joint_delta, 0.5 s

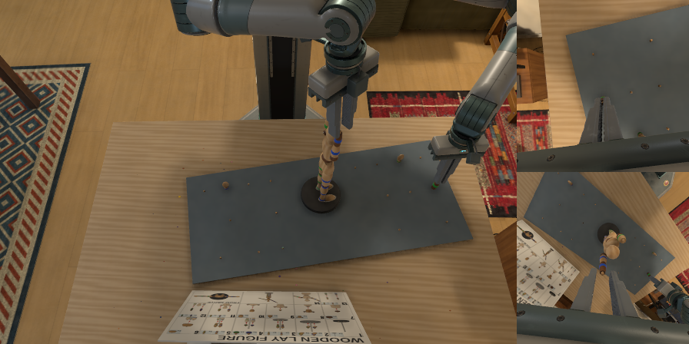R joints 115 -5 -84 54 -74 100 23, 656 126 421, 10 8 -99, -64 77 0, 26. L joints 109 64 -123 103 -92 66 43, 596 459 77, 14 1 -99, 10 -100 0, 5. Torso joints 761. Base. Camera 1128 7 1089, -48 -6 -88, -3 100 -6

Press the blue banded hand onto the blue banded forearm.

R474609519704506474485500 L545478531539529563549495 B500500500
